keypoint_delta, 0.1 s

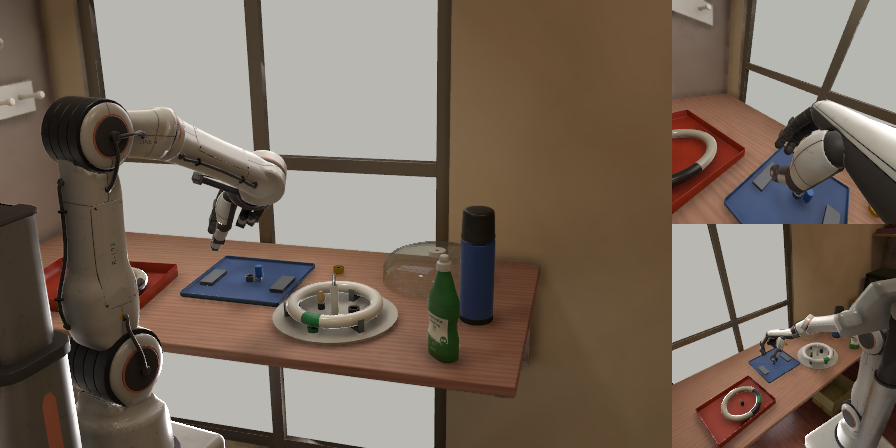R -276 547 1600, -41 87 27, -2 -30 95, 30, tips 21 41 177, 34 92 178, 9 92 178, -14 57 94, -30 56 85. Base. Camera 1433, -1 31 95, 100 3 0

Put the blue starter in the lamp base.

R517493513527509485531522478t500500500r500500500l500500500 B500500500
